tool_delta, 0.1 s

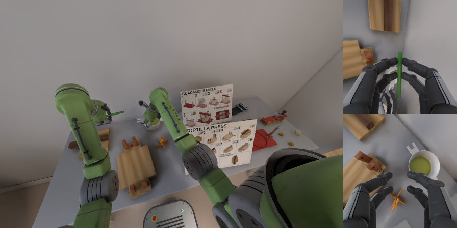R -143 558 449, -36 92 17, 42 0 91, 29, tips 18 -23 146, 18 23 146, -18 23 146, -18 -23 146. L -334 434 384, -18 85 50, -29 -53 79, 5, tips 18 10 146, 18 -11 146, -18 -10 146, -18 10 146. Base. Camera 749, 0 74 68, 100 0 0

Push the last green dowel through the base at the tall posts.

R499501500500500500501t500500500i500500500m500500500r500501500 L499500500500500500495t500491496i500514494m500515493r500486494 B497541513
